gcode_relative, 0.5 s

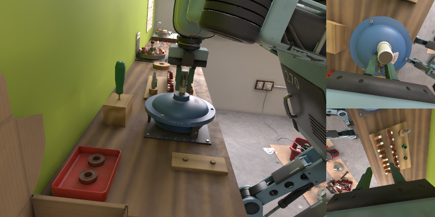R 398 -335 252, 0 -1 -100, 100 -5 0, 50. L 439 -34 137, 1 -1 -100, -100 -3 -1, 24. Base. Camera 484 689 387, 1 -91 -42, -99 -5 9

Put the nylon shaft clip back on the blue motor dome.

T1 G91 G1 X-0.1 Y0.1 Z0.6
T2 G91 G1 X0.0 Y-0.4 Z0.3 A0.0 B0.0 C0.0 S0.3
